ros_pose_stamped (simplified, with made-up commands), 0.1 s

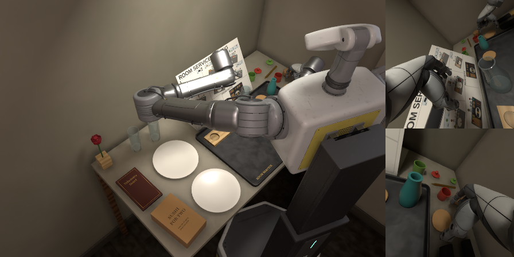R 596 -321 54, 2 0 -100, 100 -9 2, 58, tips 10 0 134, 16 102 136, 7 47 80, -11 44 71. L 561 105 239, 12 9 -99, -76 65 -3, 72, tips 11 -7 134, 25 -95 136, 6 -95 136, -11 -95 131. Base. Camera -460 616 1282, 59 -21 -78, -34 -94 0
right_pose: {position: {x: 0.5963, y: -0.3207, z: 0.0539}, orientation: {x: 0.739, y: 0.673, z: 0.007, w: 0.007}}
right_gripper: {position: 0.0575}
right_thumb: {thumb_x: 0.0104, thumb_y: 0.0005, thumb_z: 0.1337}
right_index: {index_x: 0.0165, index_y: 0.1016, index_z: 0.1357}
right_middle: {middle_x: 0.0071, middle_y: 0.0468, middle_z: 0.0797}
right_ring: {ring_x: -0.0105, ring_y: 0.0437, ring_z: 0.0711}
left_pose: {position: {x: 0.5610, y: 0.1050, z: 0.2386}, orientation: {x: -0.419, y: 0.905, z: 0.017, w: 0.072}}
left_gripper: {position: 0.0720}
left_thumb: {thumb_x: 0.0115, thumb_y: -0.0070, thumb_z: 0.1338}
left_index: {index_x: 0.0247, index_y: -0.0950, index_z: 0.1356}
left_middle: {middle_x: 0.0061, middle_y: -0.0953, middle_z: 0.1355}
left_ring: {ring_x: -0.0110, ring_y: -0.0953, ring_z: 0.1315}
base: {forward: 0.0000, left: 0.0000, turn_left: 0.000}

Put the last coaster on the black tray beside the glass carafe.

right_pose: {position: {x: 0.5965, y: -0.3204, z: 0.0539}, orientation: {x: 0.740, y: 0.672, z: 0.007, w: 0.007}}
right_thumb: {thumb_x: 0.0108, thumb_y: 0.0001, thumb_z: 0.1337}
right_index: {index_x: 0.0165, index_y: 0.1018, index_z: 0.1357}
right_middle: {middle_x: 0.0071, middle_y: 0.0469, middle_z: 0.0796}
right_ring: {ring_x: -0.0105, ring_y: 0.0437, ring_z: 0.0712}
left_pose: {position: {x: 0.5544, y: 0.1637, z: 0.2439}, orientation: {x: -0.416, y: 0.908, z: 0.013, w: 0.057}}
left_gripper: {position: 0.0718}
left_thumb: {thumb_x: 0.0115, thumb_y: -0.0075, thumb_z: 0.1339}
left_index: {index_x: 0.0245, index_y: -0.0953, index_z: 0.1355}
left_middle: {middle_x: 0.0061, middle_y: -0.0955, middle_z: 0.1356}
left_ring: {ring_x: -0.0110, ring_y: -0.0955, ring_z: 0.1315}
